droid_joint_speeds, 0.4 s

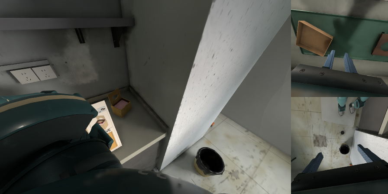R joints 125 60 -101 123 -65 97 -117, 346 -231 1217, 0 0 -100, 0 100 0, 110. L joints 93 121 -122 74 -85 54 -163, 71 739 916, 5 11 -99, -91 42 0, 30. Torso joints 510. Base. Head 41 39. Camera 94 56 1449, 58 51 -63, 66 -75 0

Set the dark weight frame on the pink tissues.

[-0.01, 0.00, 0.00, -0.01, 0.00, 0.00, -0.01, 0.00, -0.01, 0.00, 0.01, 0.00, 0.00, 0.00, 0.01, 0.73, 0.000, -0.139, 0.045, 0.165, 0.00, 0.00]
